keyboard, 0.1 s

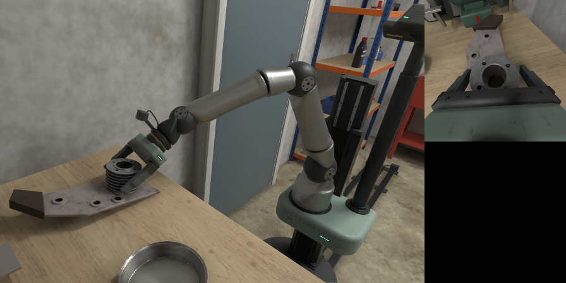R -206 424 594, -67 53 -52, -59 3 80, 110. Base. Camera 471, 4 46 89, 100 -8 0

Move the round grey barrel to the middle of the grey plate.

> x40
